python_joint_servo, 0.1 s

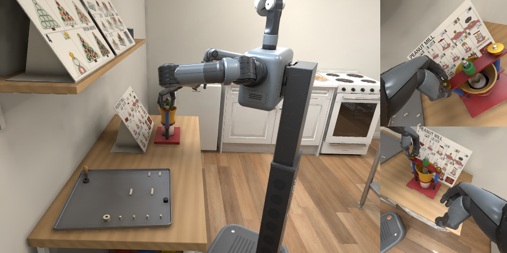R joints 24 72 -20 116 88 -73 13, 514 -256 273, -32 13 -94, 83 51 -21, 40, tips 17 18 124, 26 75 125, 6 75 124, -15 75 121. L joints 74 46 -86 114 44 -91 117, 560 56 228, 0 1 -100, -88 -48 0, 24, tips 17 -23 124, 25 -64 125, 6 -63 125, -13 -41 67. Torso joints 840. Base. Camera -257 1271 739, 44 -81 -40, -87 -49 3
right.servo_j([0.416, 1.263, -0.347, 2.022, 1.542, -1.271, 0.225])
right.gripper.move(0.040)
right.move_thumb(0.017, 0.018, 0.124)
right.move_index(0.026, 0.075, 0.125)
right.move_middle(0.006, 0.075, 0.124)
right.move_ring(-0.015, 0.075, 0.121)
left.servo_j([1.296, 0.799, -1.504, 1.988, 0.768, -1.597, 2.040])
left.gripper.move(0.024)
left.move_thumb(0.017, -0.023, 0.124)
left.move_index(0.025, -0.064, 0.125)
left.move_middle(0.006, -0.063, 0.125)
left.move_ring(-0.013, -0.041, 0.067)
torso.move(0.840)
base.move(0.000, 0.000, 0.000)

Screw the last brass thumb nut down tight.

right.servo_j([0.415, 1.263, -0.346, 2.023, 1.542, -1.271, 0.225])
right.move_middle(0.006, 0.074, 0.124)
right.move_ring(-0.015, 0.076, 0.121)
left.servo_j([1.290, 0.862, -1.520, 2.034, 0.713, -1.471, 1.895])
left.gripper.move(0.021)
left.move_thumb(0.017, -0.024, 0.124)
left.move_middle(0.006, -0.057, 0.125)
left.move_ring(-0.013, -0.041, 0.066)
